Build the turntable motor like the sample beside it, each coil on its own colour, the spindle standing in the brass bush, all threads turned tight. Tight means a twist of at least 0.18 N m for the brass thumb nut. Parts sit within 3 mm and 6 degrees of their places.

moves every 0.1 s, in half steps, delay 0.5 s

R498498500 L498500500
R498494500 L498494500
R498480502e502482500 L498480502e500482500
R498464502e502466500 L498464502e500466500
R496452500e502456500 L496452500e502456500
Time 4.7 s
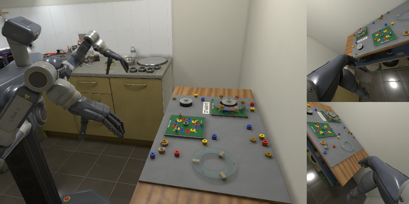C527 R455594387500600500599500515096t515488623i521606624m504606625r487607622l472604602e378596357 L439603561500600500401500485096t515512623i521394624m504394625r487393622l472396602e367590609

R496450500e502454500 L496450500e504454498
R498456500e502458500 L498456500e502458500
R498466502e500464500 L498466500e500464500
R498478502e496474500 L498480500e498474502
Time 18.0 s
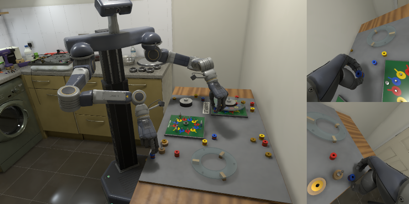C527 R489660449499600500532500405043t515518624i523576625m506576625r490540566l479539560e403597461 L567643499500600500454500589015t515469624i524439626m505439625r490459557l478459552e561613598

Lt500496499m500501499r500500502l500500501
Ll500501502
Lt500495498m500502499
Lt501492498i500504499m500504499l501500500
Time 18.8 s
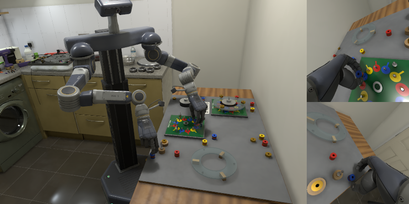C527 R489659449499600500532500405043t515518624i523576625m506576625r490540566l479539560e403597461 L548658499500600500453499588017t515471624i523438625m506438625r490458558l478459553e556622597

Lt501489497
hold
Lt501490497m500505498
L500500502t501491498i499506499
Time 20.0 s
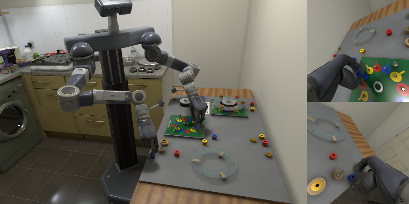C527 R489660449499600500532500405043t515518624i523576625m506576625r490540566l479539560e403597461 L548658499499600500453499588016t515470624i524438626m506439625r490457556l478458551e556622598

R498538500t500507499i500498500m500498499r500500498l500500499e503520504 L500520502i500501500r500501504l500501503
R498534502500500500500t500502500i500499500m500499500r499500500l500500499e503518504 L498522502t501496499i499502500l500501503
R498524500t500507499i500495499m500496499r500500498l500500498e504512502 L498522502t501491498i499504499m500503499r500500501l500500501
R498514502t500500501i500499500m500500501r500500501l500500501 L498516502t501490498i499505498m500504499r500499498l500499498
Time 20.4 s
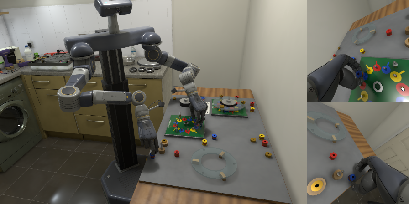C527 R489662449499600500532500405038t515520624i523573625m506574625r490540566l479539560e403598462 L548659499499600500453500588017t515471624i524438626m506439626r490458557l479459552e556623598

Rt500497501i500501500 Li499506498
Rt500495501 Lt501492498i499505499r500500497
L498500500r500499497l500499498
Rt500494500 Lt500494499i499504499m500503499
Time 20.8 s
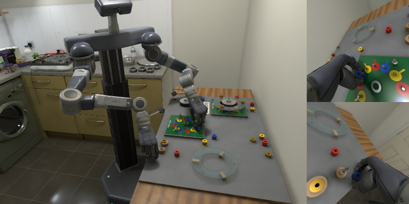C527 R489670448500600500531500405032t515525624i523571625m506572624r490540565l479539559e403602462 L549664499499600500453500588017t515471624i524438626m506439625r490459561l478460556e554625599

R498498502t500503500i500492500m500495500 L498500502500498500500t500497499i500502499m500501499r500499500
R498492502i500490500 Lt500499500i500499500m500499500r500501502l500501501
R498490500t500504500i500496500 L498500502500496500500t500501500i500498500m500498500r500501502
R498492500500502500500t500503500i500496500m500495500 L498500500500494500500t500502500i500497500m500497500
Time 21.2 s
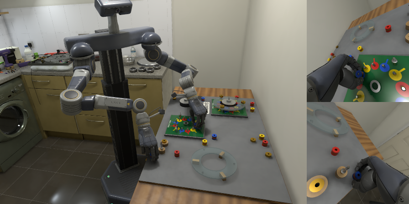C527 R489670448500600500531500405032t515524624i523572625m506572625r490540566l478539560e404602463 L548665499500600499453500588016t515470624i524439626m506439625r490458558l478459553e554625599

R498496502500504500500t500503500m500495500 L498488500t500504500i500496500m500496500
R500498502500506500500 L500464502t500508500i500491500m500491500r500500502l501500502
Rt500504500 L517440510t500510500i500488500m500488500r500500503e520466498
R498498502500504498500t500505499i500497499m500498499r500500499l500500499 L542422521r499500503e525452513
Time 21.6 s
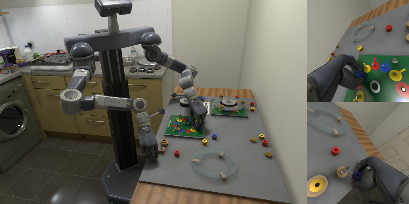C527 R489669448500600500531500405024t515527624i523564625m506567625r490540566l478539560e403601462 L549665500499600500451500587019t515471624i524437626m506438625r490458559l478459553e554626599

R500486504500504498500t501511497i499494498m500495498r500500497l501500497 L567420532t500504500l500500502e520452531
R501462506500502500500t501515495i499492497m500492496 L588434543500502500500i500499500r500500502e511458544
R512434516i499493498m500492497r500500497 L601452548r500500502e502466547
R526412531t501514496i499492498m500491497r500500497l501500498 L609466551r500500502l500500502e497474544
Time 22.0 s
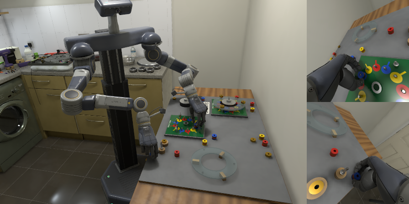C527 R489669448500600500528500404019t515529624i523562625m506563625r490540566l478539560e404602462 L549660500499600500450500586031t515477624i524431626m506431625r490458560l478459554e554625598

R540408551r500500497l501500498 L611476552e494482536
R556420569500502500500r500500497l500500498 L612486554r500501501e495484526
R569444581t501513496i499493498m500493497r500500497l500500498 L612496554500502498500r500501501l500501501e498488518
R576468588500502500500t500511497i499495499m500494498l500500498 L612502554e501490506
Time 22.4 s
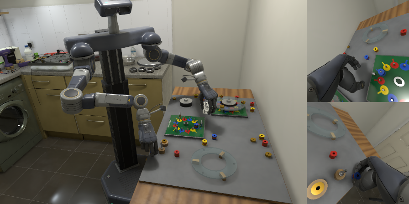C527 R490661450500600500526500404015t516531624i524561625m506562625r490540563l479539557e406598462 L569644509499600500450500587044t515483624i524424626m506424625r490458563l478459556e558613608

R578492592500502500500t500509498i499496499m500495498r500501497l500501498 L611508552r500501501l501501501e504492497
R576514592500502500500t500508498m500496498l500501498 L611516552e508494487
R570536587500502500500t500506499i499497499 L609522551500502498500e513494477
R565554578500502500500t500505499i499498499m500497499r499502499l500501499 L607530549e516494468
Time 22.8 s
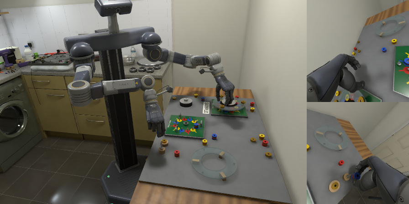C527 R502644464500600500526500403015t516531624i524560625m506562625r490540560l479539555e421591463 L594640520499600500451500587044t515483624i524424626m506424625r490459565l478460558e557610615

R551558563500502498500t500504499m500498499r499502500l500501500 L601542548e517496458
R531552542i500499500 L593552545e521494446
R513534522r500500502l500500501 L568556534
R501514506t500506498i500498499m500497499r500500501 L532554518
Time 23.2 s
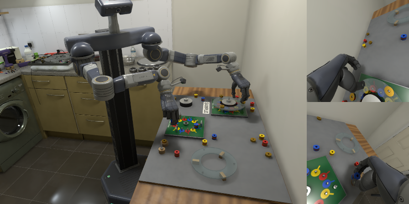C527 R520647484499600500524500403016t515530624i524561625m506562625r491541557l479540552e443592474 L619644531499600500452500588044t515483624i524424626m506424625r490460566l479461559e559608612

Rt500507498i499497499 L507538505
Rr500500499 L498516502
R498496502t501509498i499496499m499495498r500501499l501500499
Rt501510498i499495499m499494498r500501498
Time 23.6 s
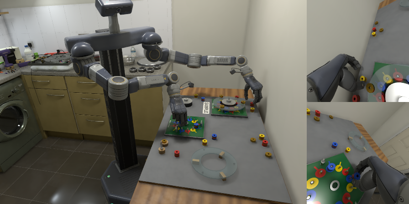C527 R528658494500600500523500403017t515530624i524561626m507563625r490542557l478541552e453598483 L640655541499600500452500588044t515483624i524424626m506424625r490460566l479461559e562607602

Rt501511497i499494498l500501499 L498498502500502500500
Rt501510497m500494498
Rt501508498i499495499m500495499
Rt501507498i500496499
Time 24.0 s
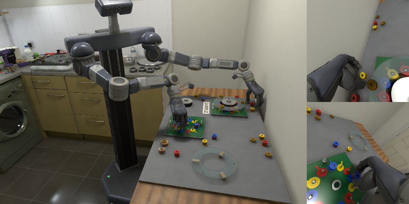C527 R528658494500600500523500403016t515530624i524561625m506563625r490542558l478541552e453598483 L641660541500600500452500588044t515483624i524424626m506424625r490460566l479461559e562609600

Rm500496498
Rt500505499i500497499m500497499
Rt500504499i499498499m500498499r500500501l501499501
Rr500499502l501499502
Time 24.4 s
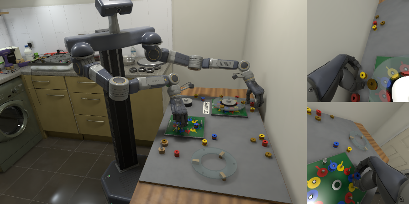C527 R528658494500600500523500403016t516530624i523561625m506562625r490543556l478542551e453598483 L641661541500600500453500588044t515483624i524424626m506424625r490460566l479461559e562609600

Rt500504499i499499499r500499503l501499502
Rt500505499i500498500 L494496499
Rt500507498i500497499m500497498
Rt500509498i499496499m500496498r500500499l500500499 L496496502
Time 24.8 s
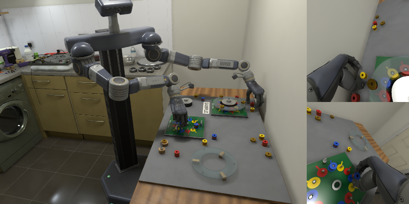C527 R528658494500600500523500403016t516530624i524561625m506562625r490543556l478542552e453598483 L641661541500600500453500588044t515483624i524424626m506424625r490460566l479461559e562609600

Rt500508498r500501498
Rl500501498
Rt500509498m500495499r500501498 L496500500t500496500i500504500m500504500
R498504500i500496499 L498514500i500502500m500501500
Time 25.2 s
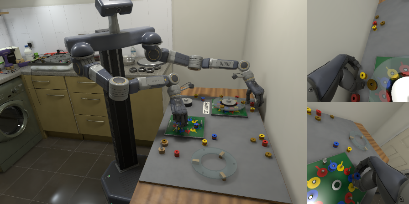C527 R528658494500600500523500403017t516530624i524561625m506562625r490542559l479541553e453598483 L641660541500600500453500588044t515483624i524424626m506424625r490460566l479461559e562609600

R498510500 L500530500t501491499i499505499m500504499r500500498l500500499
R498516500t500508498m500496498 L500536502t500499500i500502500m500501500r500500501l500501500
R498520500t500505498i499497499m500497498 L498532502t500494499i500505499m500504499r500500499l500500499
R498522502t500504499i499498500m500498499r500500501l500499501 L498516500t500502500i501500500m500501500r500500501l500500501
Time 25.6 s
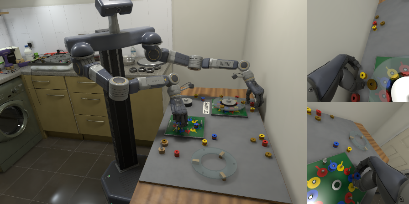C527 R528658494500600500523500403016t515530624i523561625m506562625r490543557l478542552e453598483 L641660541500600500453500588042t515482624i524425626m506425625r490460566l479461559e562609600

R496522502t500503499r500499502l501499502 L496502500i500499500
R496512502t501506499i499497499m500497499 L496496502m500499501
hold
Rt501505499i500498499 Ll501500500
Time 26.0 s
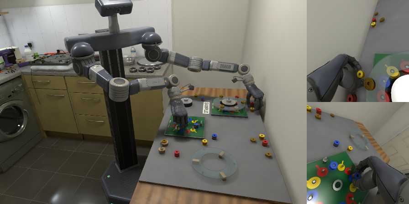C527 R529661494500600500523500403016t515530624i524561625m506562625r490543556l478542551e453599484 L642667541500600500453500588034t515477624i523428625m506427625r490460565l478461559e562611598

hold
Rt500504499m500498499 Lt500497500i500504500m500504500
R498500500500498500500t500501500i500499500m500499500 Lt500491500i500509500m500505500
R498500500500496500500t500499500i499501500m500501500 L496498502500502500500i500504500m500505500
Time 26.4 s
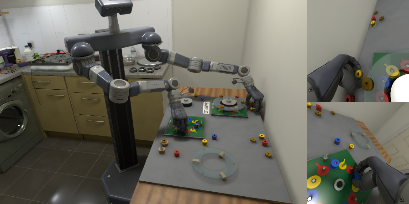C527 R528665494500600500523500403017t515530624i523561625m506562625r490542559l479541553e453602484 L642669541500600500453500588035t515478624i524428625m506428625r490460566l478461559e562612597

R498498502500496500500t500498500i499502500m500502500 L496498502500504500500t500497500i500505500m500505500
R498496502500496500500t500497500i500504500m500504500 L498496500500506500500t500498500i500503500m500505500
R496478500t500496500i500505500m500505500e502484496 L498496500i500502500m500501500
R495458493500496500500t500489500i500513500m500512500r500500502l500499502e495472487 L496498500500504498500t500492498i499504499m500503498r500500498l500500498
R489444471500482500500t500491500r500500503l500498503e472470466 L494498501500506498500t501486496i499507498m500506497r500500497
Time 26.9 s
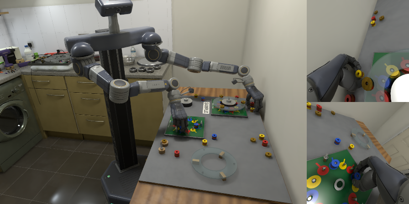C527 R529665494500600500524500403017t515529624i524561625m506562625r490542559l479541553e452602484 L642669541500600500453500588025t515473624i524434625m506432625r490460566l479461559e562612597

R483444444500466500500i500508500r500500504e442468445 L494494501l501500497
R474460416500452500500l501499503e415476433 L496474500500502500500i499507498r500500497
R472480402500442500500l500500502e399486435 L494452499t501488497m499506498r500500497l501499498
R470496398500436500500r499500502l500500502e398496447 L479430493t501487496i499507498l500500498
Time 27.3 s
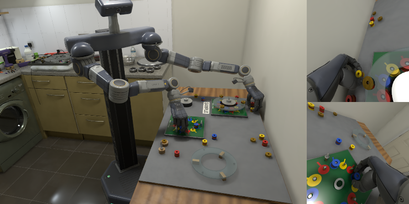C527 R529662494500600500527500404026t515525624i523566625m506567625r490542559l479541553e452598482 L642669541500600500456500590019t515471624i524437625m506436625r490460566l479461559e562611595

R470510400500436500500m501500500e406508462 L459418485m500507498r500500497l500500498
R471522406500440500500l500500502e422516477 L437420474t501486496i499508498l500500498e492488547
R474530412500448498500r500499501e443520487 L416430464500502502500r500499497l500499498e491492545
R482530433500462498500 L403444456500504502500l500499498e488500537
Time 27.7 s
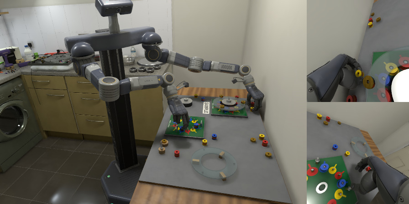C527 R525652479499600500553500415043t515518624i523576625m506576625r490542563l479539557e435593469 L642665541500600500459500591016t515468623i524438625m506437624r490460562l479461556e563609597

R489526458498474498500 L395458451500504500500t501487496r500499498l500499498e489504527
R494514483r500499501 L393470449500504500500t501489497i499507498m499506498r500499498e490506519
R494504497500496500500 L389480448500504502500t501490497i499506498m499505498l500499499e493508509
L387488448498504502500t501491497i499505498m500504498r499499499e496510502
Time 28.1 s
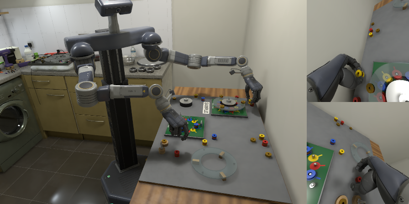C527 R519655457499600500586501448044t515517624i523576625m507576625r490542564l478539559e417595463 L632649536501600500459500591015t515468624i524438625m506437625r490460559l479460554e561607608

L389496448500504500500t501492498r499498499e498510496
L389502448500504500500m500503499e502510486
L389508448500504502500t502489497i498506498m500505498e505510478
L389514448500504502500t502486496i498507498e506514470
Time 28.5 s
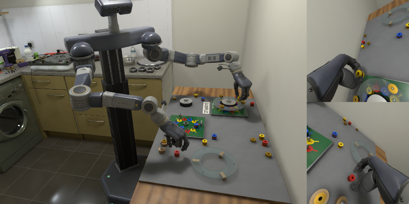C527 R517660449500600500593500463044t515517624i523576625m507576625r490540566l478539560e414598463 L609641525501600500461500592015t515468624i524438625m506437625r490459557l478459551e558608613

L391520449500504500500m500506498e507516463
L393528451500504500500e505520456
L395536453500504502500i499508498e502526452
L401544456e498530449
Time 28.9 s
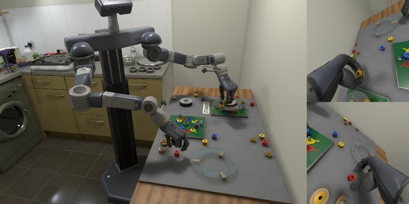C527 R517660449500600500593500463044t515517624i523576625m507576625r490540566l478539560e414598463 L585641514501600500464500593016t515469624i524438625m506437625r490457556l478458551e558611611

L412550459500502500500t501489497m500505498e494532449
L433544470t501490497i499507498e493530461
L456534483498502500500t501491498i499506498m500504499
L479518493t501492498i499505498m500503499
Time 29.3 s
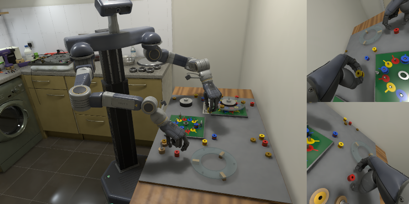C527 R517660449500600500593500463044t515517624i523576625m507576625r490540566l478539560e415598463 L561646503500600500467500594015t515468624i524438625m506437625r490457556l478458551e559615602

hold
L498498500t501493498i499504499
Lm500502499
hold
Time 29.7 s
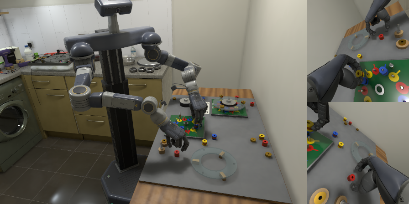C527 R517660449500600500593500463044t515517624i523576625m507576625r490540566l478539560e415598463 L544657495500600500468500595015t515468624i524438625m506437625r490457556l478458551e557622594

hold
hold
hold
hold
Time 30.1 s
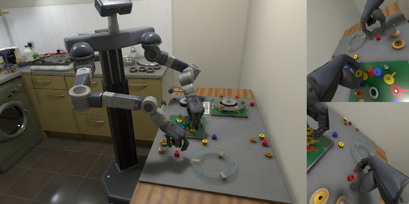C527 R517660449500600500593500463044t515517624i523576625m507576625r490540566l478539560e415598463 L543658494500600500469500595016t515469624i524438625m506437625r490457556l478458551e557622594

R498500504 L500500504t501492498i499505498m500504499
hold
L498498502
Li499505499
Lt501491498i499506499
R498502500t500504500i500496500m500496500
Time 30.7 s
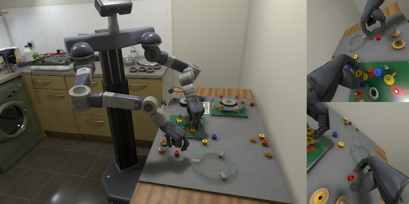C527 R517660449500600500593500463044t515517624i523576625m507576625r490540566l478539560e415598463 L543658494500600500469500595016t515468624i524438625m506437625r490457556l478458551e557622594

R500516500i500498500m500498500 L498504502
R500532502t500509499i500496499m499496499r500500498l501501498 L498510502t501493498i499504498m500502499
R500538502t500501500i500499500m500499500r501500500l501500500 L498516502t501495499i499503499r500500501
R498534502t500506499i500496500m500496499r500500499l501500499 L498522502t501497499m500501500r500501502l501501501
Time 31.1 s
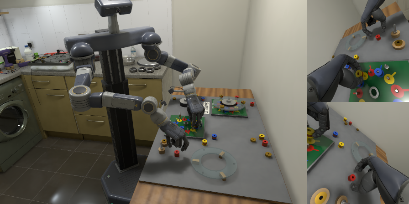C527 R517660450500600500593500463044t515517624i523576625m507576625r490540566l478539560e415598463 L543658494500600500469500595016t515468624i524438625m506437625r490457556l478458551e557622594

R498518502t500498500i500500501m500499500r500500501l500500501 L498524502r500501503l501501502
R498504502 L498520502l501501502
Rm500501501 L498510502t501496499
Lt501494499m500502499
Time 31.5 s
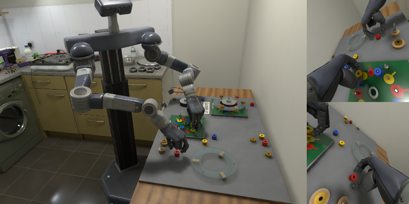C527 R517665450500600500593500463034t515523624i523572625m506573625r490540565l479539559e415602464 L543660494500600500469500595016t515468624i524438625m506437625r490457556l478458551e556624594

Lt501493498i499504499
Lr500500499l500500499
Ll500499499
Lt501493498m500502499r500499498
